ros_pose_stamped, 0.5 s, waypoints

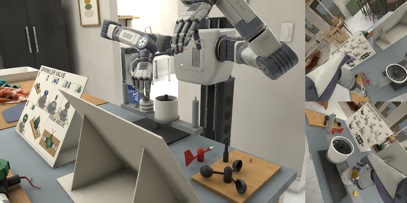R 480 58 140, 0 0 -100, 81 58 0, 23, tips 15 28 124, 24 65 125, 6 67 125, -9 40 64, -21 39 58. L 502 291 347, 0 0 -100, -100 0 0, 96, tips 15 12 123, 21 -106 124, 4 -106 125, -13 -107 122, -28 -104 102. Camera 1124 820 417, -63 -72 -29, -74 67 -3
right_pose: {position: {x: 0.4803, y: 0.0583, z: 0.1399}, orientation: {x: -0.456, y: -0.890, z: 0.000, w: 0.002}}
right_gripper: {position: 0.0227}
right_thumb: {thumb_x: 0.0148, thumb_y: 0.0283, thumb_z: 0.1240}
right_index: {index_x: 0.0236, index_y: 0.0654, index_z: 0.1251}
right_middle: {middle_x: 0.0062, middle_y: 0.0667, middle_z: 0.1252}
right_ring: {ring_x: -0.0095, ring_y: 0.0405, ring_z: 0.0641}
right_little: {little_x: -0.0210, little_y: 0.0394, little_z: 0.0580}
left_pose: {position: {x: 0.5019, y: 0.2911, z: 0.3470}, orientation: {x: -0.707, y: 0.707, z: 0.000, w: 0.000}}
left_gripper: {position: 0.0960}
left_thumb: {thumb_x: 0.0150, thumb_y: 0.0120, thumb_z: 0.1231}
left_index: {index_x: 0.0211, index_y: -0.1057, index_z: 0.1242}
left_middle: {middle_x: 0.0040, middle_y: -0.1062, middle_z: 0.1253}
left_ring: {ring_x: -0.0126, ring_y: -0.1069, ring_z: 0.1215}
left_little: {little_x: -0.0282, little_y: -0.1044, little_z: 0.1022}

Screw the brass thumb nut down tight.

right_pose: {position: {x: 0.4816, y: 0.0590, z: 0.1398}, orientation: {x: -0.850, y: -0.527, z: 0.001, w: -0.001}}
right_gripper: {position: 0.0070}
right_thumb: {thumb_x: 0.0158, thumb_y: 0.0383, thumb_z: 0.1220}
right_index: {index_x: 0.0226, index_y: 0.0584, index_z: 0.1241}
right_middle: {middle_x: 0.0062, middle_y: 0.0597, middle_z: 0.1232}
right_ring: {ring_x: -0.0104, ring_y: 0.0404, ring_z: 0.0595}
right_little: {little_x: -0.0207, little_y: 0.0394, little_z: 0.0545}
left_pose: {position: {x: 0.5017, y: 0.2914, z: 0.3472}, orientation: {x: -0.707, y: 0.707, z: 0.000, w: 0.000}}
